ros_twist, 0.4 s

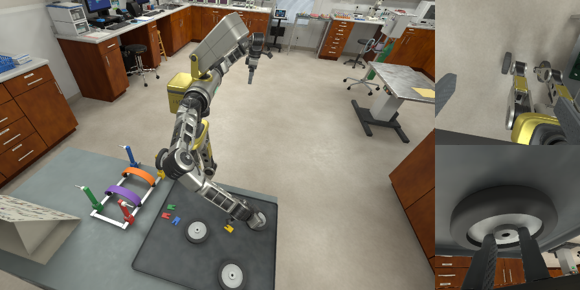R 429 -430 34, 47 40 -79, -66 75 -1, 25. L 267 241 388, 0 0 -100, 0 -100 0, 110. Base. Camera 317 -923 883, -14 73 -67, 97 23 5

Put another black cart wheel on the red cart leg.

right_twist: {linear: {x: -0.004, y: -0.001, z: 0.043}, angular: {x: 0.00, y: 0.02, z: 0.00}}
right_gripper: {position: 0.000}
left_twist: {linear: {x: 0.000, y: 0.000, z: 0.000}, angular: {x: 0.00, y: 0.00, z: 0.00}}
left_gripper: {position: 0.110}
cmd_vel: {linear: {x: 0.000, y: 0.000}, angular: {z: 0.000}}
